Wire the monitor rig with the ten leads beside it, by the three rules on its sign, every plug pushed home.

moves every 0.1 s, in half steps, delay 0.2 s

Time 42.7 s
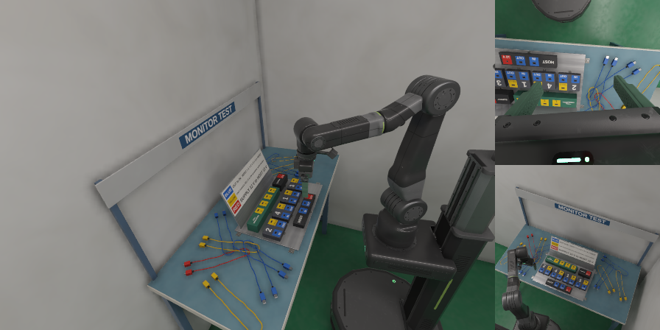C532 R536645428500600500470500405110e626567423

hold
B501502499
B504509498
B509518496
B514528493
B518536491
B522543489
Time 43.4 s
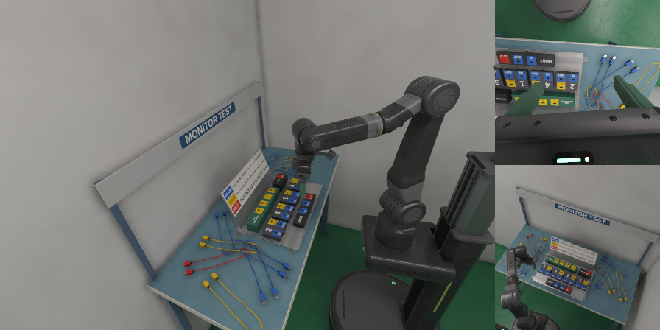C532 R532645425500600500469500405110e623567421

B525549488
B528554487
R499500498 B530558486
B531561484
B532562484
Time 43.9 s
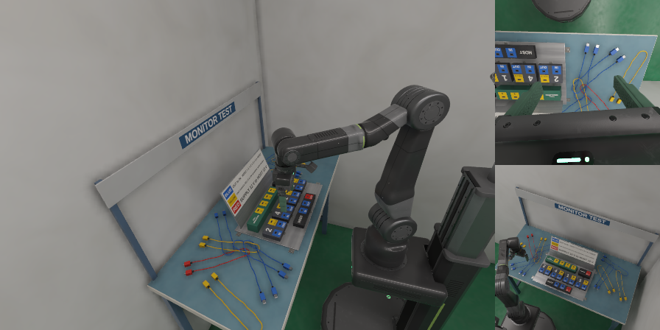C532 R512645410500600500465500406110e605567403

B532562484
B531560485
B530558485
B528554487
B525548488
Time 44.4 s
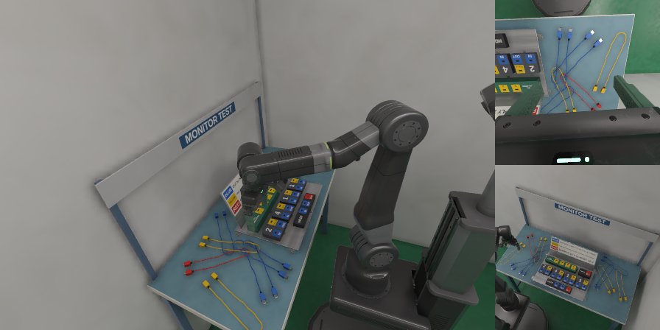C532 R485645391500600500459500409110e577567380

B521541489
B517534491
B513527494
B509518496
B505509498
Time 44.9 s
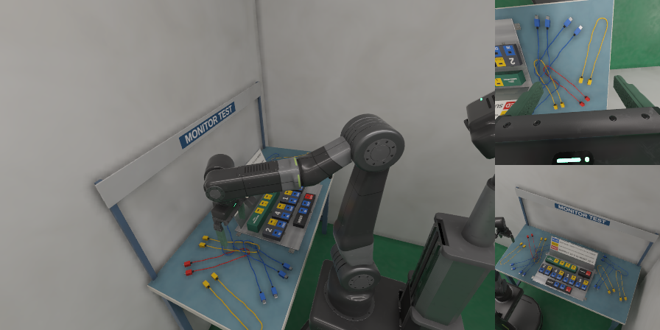C532 R467645381500600500456500410110e556567363

hold
hold
hold
hold
hold
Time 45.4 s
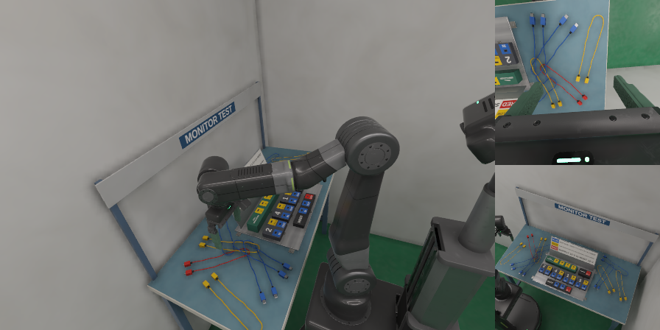C532 R463645378500600500455500411110e552567360

hold
hold
R500506500
R500518500e500518500
R500534500e500536500
R503548500e500546500
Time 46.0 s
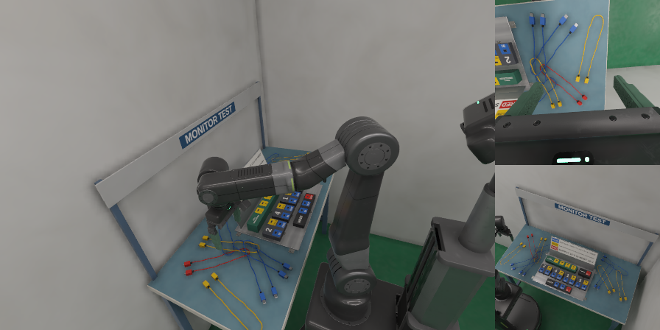C532 R463645378500600500455500411110e552567360

R503552500e500544500
R501548502e500542500
R500542500e500542500
R500540500e500542500
R502540499e500542500
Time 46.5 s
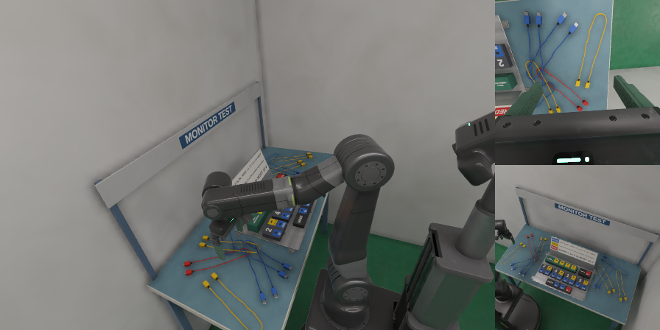C532 R463659378500600500455500411110e551577360

R503532500e503542500
R501516502e504532499
hold
R500500500
hold
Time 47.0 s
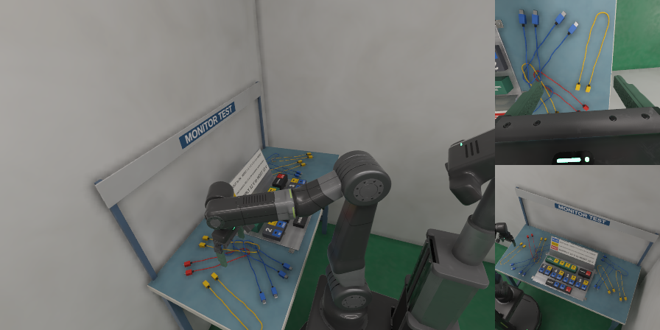C532 R463666378500600500455500411110e552588360

hold
R491512501505490497460
R482526505510478493460
R470540509518464487460
R464550511523452484500
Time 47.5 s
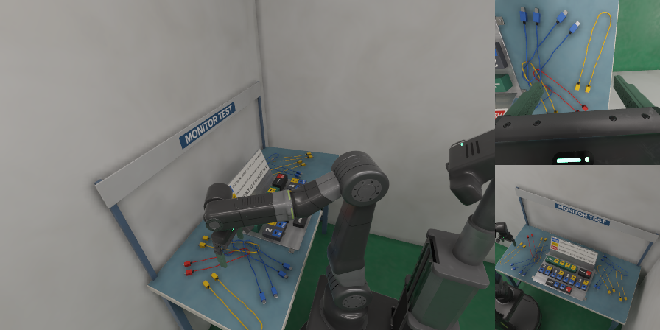C532 R463667378501600501458502409110e550588360

R461552510526444482460
R466548511528442480460
R469542512529442482464
R472540512527444483500
R474538511526444482500
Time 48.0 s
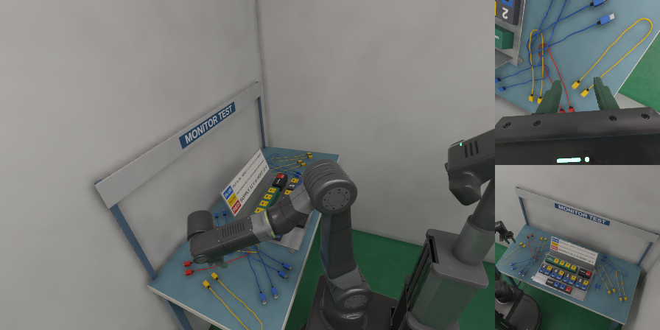C532 R453680381511596528507527404038e533590358

R475536510526442482500
R477534509527442483500
R478532511527442483500
R477532509528444480500
R476532507528444480500
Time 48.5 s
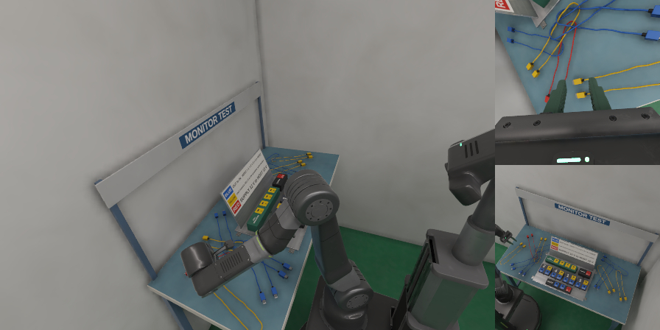C532 R446689384505585552554541427034e522593354

R477534506527442483500
R480532507527442483500
R480532507526442482500
R479532505526444482500
R481534504526444482500
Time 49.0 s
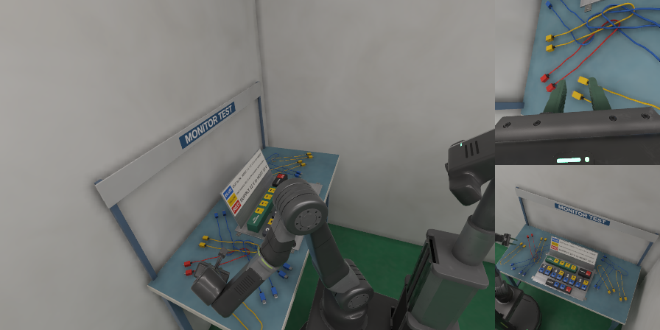C532 R439699386483568572590540483034e515596350

R480536502526442482500
R481536501526442482500
R483538500527444483500
R484540499526446484500
R486544498523448484500
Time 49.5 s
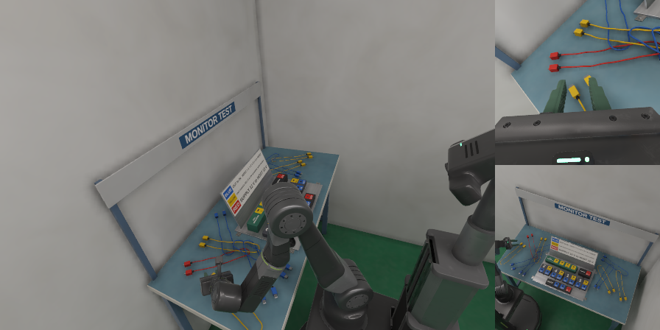C532 R433709386456555571590521539034e507599352

R489548498520458486500
R492548499515468490500
R496536498507482495500
R500520500
R502508499500498500500
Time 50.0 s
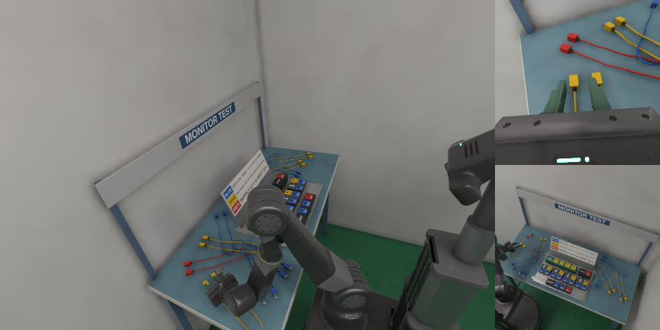C532 R430721385438550560570500572034e496606359

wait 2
R501498502
hold
R501496502
R503488500
R503490500
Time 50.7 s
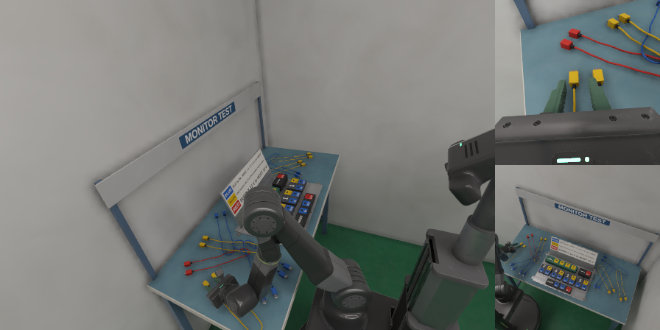C532 R430723385437550559569500573034e493607361

R503502500
R503508500
hold
R502500499
hold
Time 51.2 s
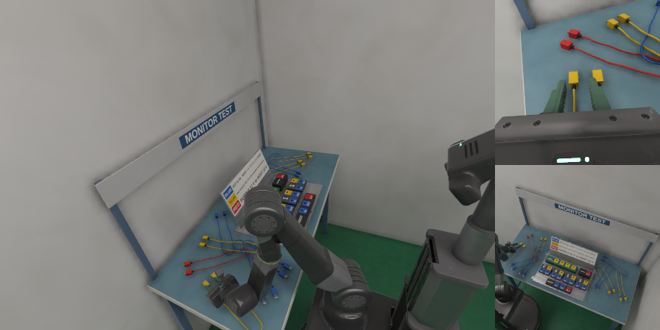C532 R430723386437550559569500573034e494607361

hold
hold
hold
R504498502
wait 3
R500492500
R500488500
R502496499
